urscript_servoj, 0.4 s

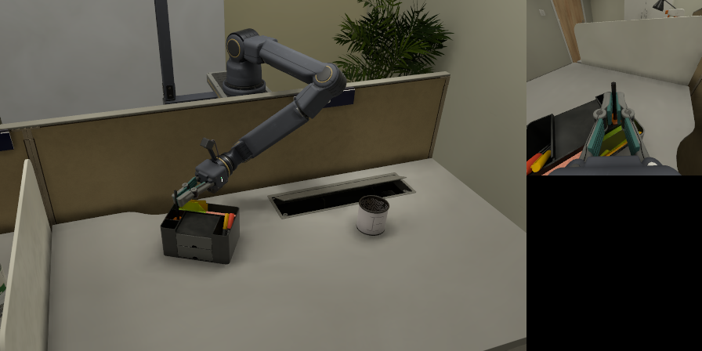R joints -29 89 -40 126 -127 52 49, 464 -273 126, 50 -85 -17, -86 -50 -1, 6. Camera 1469 -409 812, -80 28 -53, 32 95 1
servoj([-0.5008, 1.5588, -0.7061, 2.1981, -2.2105, 0.9158, 0.8520])
rq_move(240)

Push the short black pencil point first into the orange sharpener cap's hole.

servoj([-0.4992, 1.5652, -0.7018, 2.1920, -2.2057, 0.9167, 0.8506])
rq_move(246)
